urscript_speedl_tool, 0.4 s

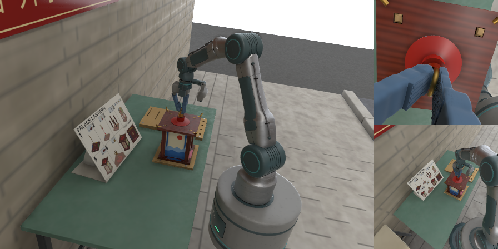R 53 702 1304, 0 100 0, 95 0 -31, 6. Base. Camera 985, 6 51 86, 99 -11 0

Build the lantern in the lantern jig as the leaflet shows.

speedl(in_tool([-0.007, -0.003, 0.001, 0.00, 0.01, 2.24]), a=5)
rq_move(255)
set_base([0.000, 0.000, 0.000])
